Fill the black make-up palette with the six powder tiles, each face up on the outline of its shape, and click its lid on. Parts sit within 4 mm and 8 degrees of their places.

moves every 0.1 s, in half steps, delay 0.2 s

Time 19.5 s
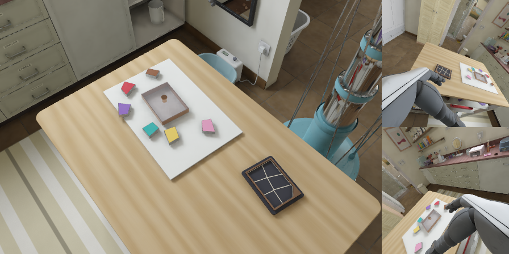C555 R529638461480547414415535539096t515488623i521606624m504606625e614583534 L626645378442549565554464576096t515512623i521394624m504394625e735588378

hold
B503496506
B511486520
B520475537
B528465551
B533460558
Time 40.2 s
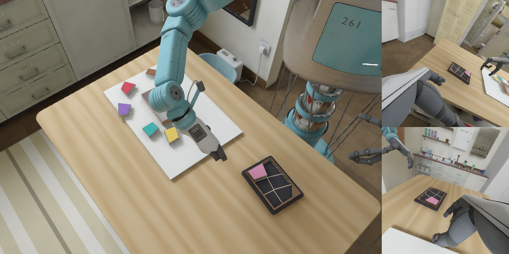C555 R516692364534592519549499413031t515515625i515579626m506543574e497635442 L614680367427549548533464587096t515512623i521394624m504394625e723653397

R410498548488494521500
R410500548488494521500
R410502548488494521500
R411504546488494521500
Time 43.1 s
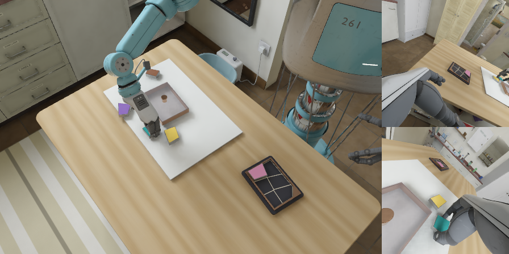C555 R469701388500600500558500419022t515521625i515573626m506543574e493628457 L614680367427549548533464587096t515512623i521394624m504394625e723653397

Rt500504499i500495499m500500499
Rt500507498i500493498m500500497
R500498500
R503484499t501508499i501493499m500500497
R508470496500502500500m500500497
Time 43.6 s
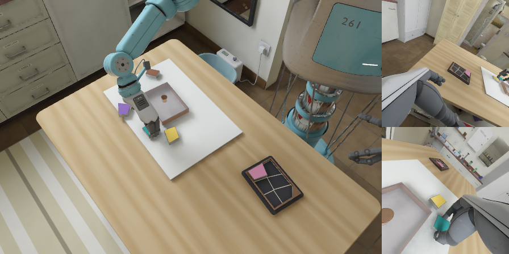C555 R469701388500600500558500419020t515522624i515570626m506544572e493628457 L614680367427549548533464587096t515512623i521394624m504394625e723653397

R524464485500506500500t500507499m500500497e489468519
R544464474500514500500m500500497
R554472469500524500500
R556482470501534498500m500500497
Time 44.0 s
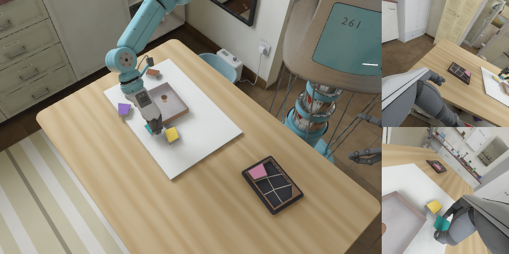C555 R472695385499600500556500417020t515522624i515570626m506544569e491624459 L614680367427549548533464587096t515512623i521394624m504394625e723653397

R553488471501538498500
R552492472498538499500
R553494471498538499500m500501498
R553494471498538499500
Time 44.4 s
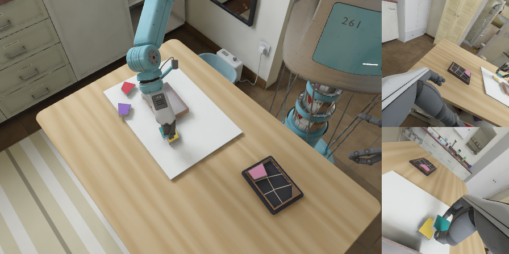C555 R485692378499600501531501405020t515522624i515570626m506544566e490617465 L614680367427549548533464587096t515512623i521394624m504394625e723653398

R552494470498538499500
R552496470500538500500
R552496470501540498500
R551496471498540499500
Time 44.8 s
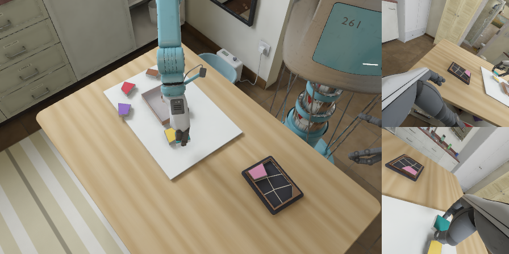C555 R495691373500600500508500400020t515522624i515570626m506545564e490617464 L614680367427549548533464587096t515512623i521394624m504394625e723653398

R551498471498540499500
R551500471500540500500
R550500469500538500500
R550500469499538502500
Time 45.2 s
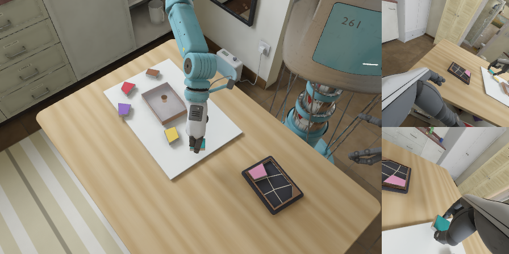C555 R506690367501600500479500402020t515522624i515570626m506545564e492626461 L614680367427549548533464587096t515512623i521394624m504394625e723653398

R551500471500538500500
R552500472500538500500
R552502470502538501500
R552502470502538501500
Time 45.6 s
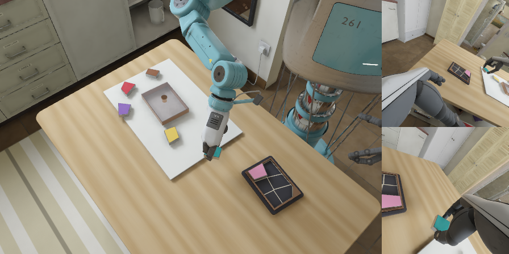C555 R517690360501600500453500412020t515522624i515570626m506545564e499640452 L614680367427549548532464587096t515512623i521394624m504394625e723653398

R552502472500538500500
R552504472500538500500e558536435
R552504472502538501500e560530432
R552504470502538501500e564524434
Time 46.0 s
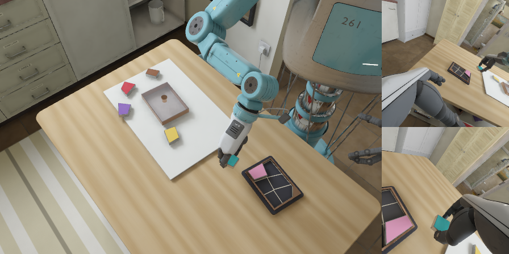C555 R530691354501600500427500432020t515522624i515570626m506545564e514653435 L614680367427549548532464587096t515512623i521394624m504394625e723653398

R552506470500538500500
R552506472500536500500
R553508471500534500500
R552510470499530502500
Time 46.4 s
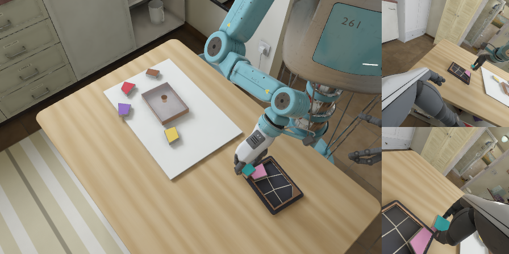C555 R541692347501600500411501454020t515522624i515570626m506545564e528657422 L614680367427549548532464587096t515512623i521394624m504394625e723653397

R547514474499520502500
R537518481500510500500
R519516489500504500500
R505512496
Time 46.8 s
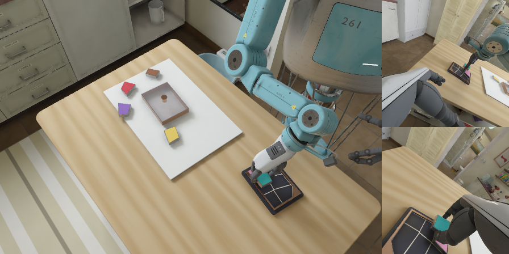C555 R550694342500600500405500469020t515522624i515570626m506545564e539658415 L614680367427549548532464587096t515512623i521394624m504394625e723653397

hold
hold
R500502500
hold
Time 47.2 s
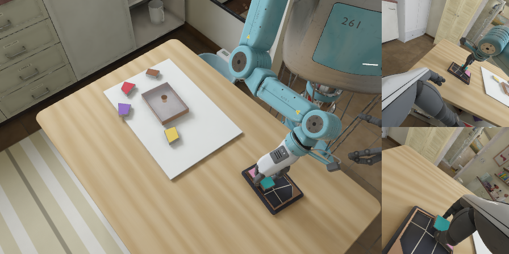C555 R551696341500600500405500470020t515522624i515570626m506545564e542658413 L614680367427549548533464587096t515512623i521394624m504394625e723653397

R500500500
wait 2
R503502499502500501500
R506504499502498501500
R506506499
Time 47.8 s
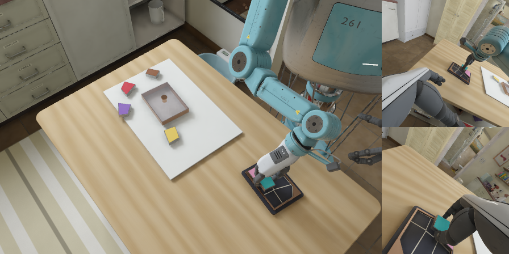C555 R551697341500600500405500470020t515522624i515570626m506545564e542658413 L614680367427549548533464587096t515512623i521394624m504394625e723653397

R503510499
R502512501
R500512500
R499510502
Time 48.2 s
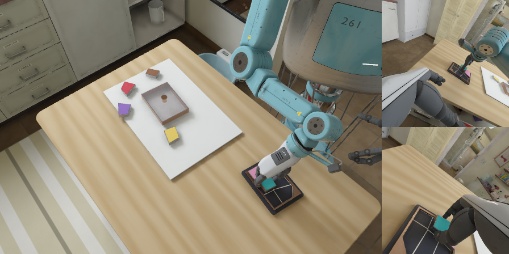C555 R552698341499600501405500469020t515522624i515570626m506545564e543658413 L614680367427549548533464587096t515512623i521394624m504394625e723653397

R497506501
R497504501
R497504501
hold
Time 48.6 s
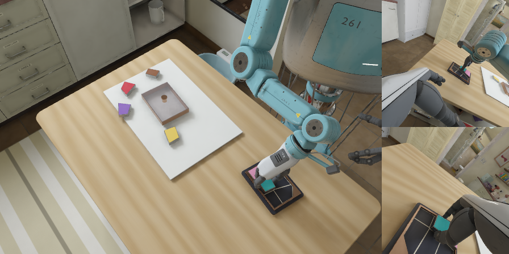C555 R552700341499600501405500469020t515522624i515570626m506545564e543659414 L614680367427549548533464587096t515512623i521394624m504394625e723653397

hold
R498500499
R497500501
hold
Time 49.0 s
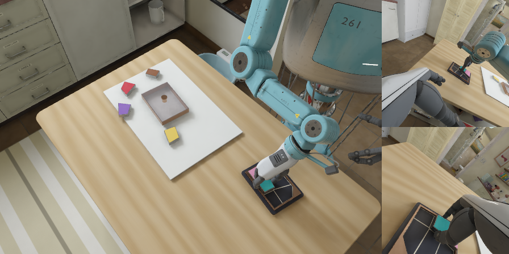C555 R552700341499600501405500469020t515522624i515570626m506545564e543659414 L614680367427549548533464587096t515512623i521394624m504394625e723653397

R500500500t500505500i500494499
Rt500502500i500498500
Rt500499500i500501500
Ri500502500
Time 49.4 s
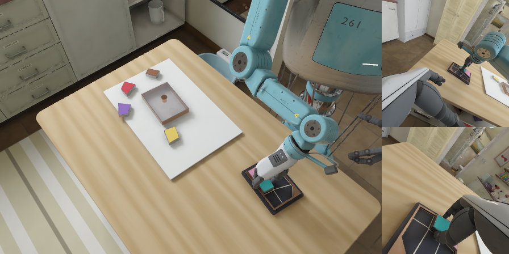C555 R551701341499600501405500469021t515522625i515570626m506545564e542659414 L614680367427549548533464587096t515512623i521394624m504394625e723653397

Rt500498500i500502500
Rt500498500i500502500
Rt500496500i500503500
Rt500498500i500504500m500499504
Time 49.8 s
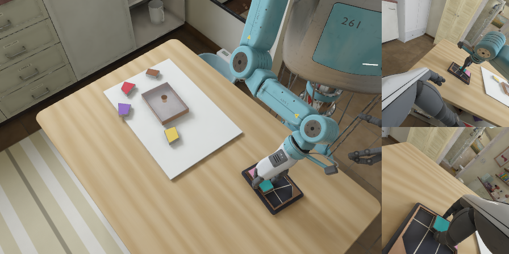C555 R551701341499600501405500469024t515520625i515573626m506545564e543659414 L614680367427549548533464587096t515512623i521394624m504394625e723653397

Ri500502500m500500506
Rm500500506
Rm500500506
R502494501
